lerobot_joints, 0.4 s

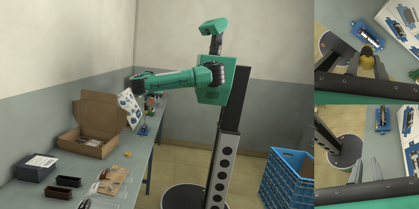R joints 8 67 -20 94 -66 84 -96, 443 -407 162, -15 73 -67, 98 20 -1, 19. L joints 76 8 -88 98 -104 93 121, 482 -86 233, 1 2 -100, 51 -86 -1, 31. Torso joints 792. Base. Camera 243 1293 623, 11 -96 -27, -99 -14 9
{"right_j1.pos": 7.8, "right_j2.pos": 66.5, "right_j3.pos": -20.3, "right_j4.pos": 94.2, "right_j5.pos": -65.9, "right_j6.pos": 83.8, "right_j7.pos": -96.4, "right_grip.pos": 17, "left_j1.pos": 76.0, "left_j2.pos": 7.5, "left_j3.pos": -88.2, "left_j4.pos": 98.1, "left_j5.pos": -104.3, "left_j6.pos": 92.7, "left_j7.pos": 120.8, "left_grip.pos": 28, "t1.pos": 791.8, "forward.pos": 0.0, "left.pos": 0.0, "turn_left.pos": 0.0}

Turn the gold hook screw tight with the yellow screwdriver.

{"right_j1.pos": 7.8, "right_j2.pos": 66.6, "right_j3.pos": -20.2, "right_j4.pos": 94.2, "right_j5.pos": -65.9, "right_j6.pos": 83.9, "right_j7.pos": -96.4, "right_grip.pos": 17, "left_j1.pos": 76.1, "left_j2.pos": 7.4, "left_j3.pos": -88.7, "left_j4.pos": 97.7, "left_j5.pos": -104.2, "left_j6.pos": 92.2, "left_j7.pos": 126.2, "left_grip.pos": 19, "t1.pos": 791.0, "forward.pos": 0.0, "left.pos": -0.1, "turn_left.pos": 0.0}
